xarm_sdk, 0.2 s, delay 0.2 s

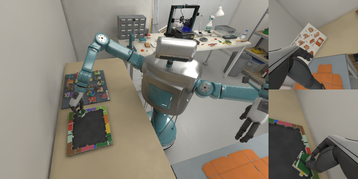R 620 -334 898, 1 0 -100, 100 6 1, 2, tips 15 35 124, 16 60 126, 6 44 65. L 360 421 1127, 0 0 -100, -100 0 0, 96, tips 15 12 123, 21 -106 124, 4 -106 125. Base. Camera 863 223 1578, -62 -40 -68, -58 81 5
right.set_servo_cartesian([620.1, -334.5, 897.9, 179.5, 0.0, 93.6])
right.set_gripper_position(20)
right.move_thumb(15.4, 34.7, 124.4)
right.move_index(15.5, 60.2, 125.5)
right.move_middle(6.3, 43.9, 65.4)
left.set_servo_cartesian([360.0, 421.2, 1126.7, 180.0, 0.0, -90.0])
left.set_gripper_position(850)
left.move_thumb(15.1, 12.0, 123.1)
left.move_index(21.2, -105.7, 124.2)
left.move_middle(4.1, -106.2, 125.3)
base.move(0.0, 0.0, 0.0)

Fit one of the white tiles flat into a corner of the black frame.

right.set_servo_cartesian([634.9, -210.6, 897.3, 179.3, -0.6, 120.9])
right.set_gripper_position(1)
right.move_thumb(15.4, 43.1, 121.7)
right.move_index(16.5, 53.3, 123.3)
right.move_middle(6.3, 43.9, 65.2)
left.set_servo_cartesian([360.0, 421.3, 1126.7, 180.0, 0.0, -90.0])
base.move(-0.1, 0.0, 0.0)
